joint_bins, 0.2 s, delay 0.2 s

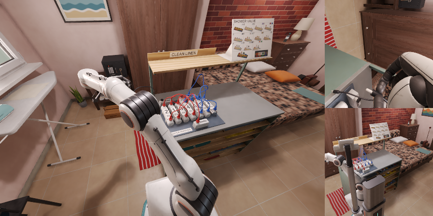R joints -34 38 62 -83 97 -16, 705 171 1076, -12 -83 -54, 96 4 -28, 0, tips 23 52 155, 27 79 157, 9 64 89, -14 61 79, -32 60 72. Torso joints 470. Base. Head -15 43. Camera 22 137 1541, 71 -19 -68, -26 -97 0

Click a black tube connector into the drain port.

131 141 116 125 129 128 0 129 128 128 128 128 128 128 128 128 128 128 128 128 128 128 128 128 128 128 128 128
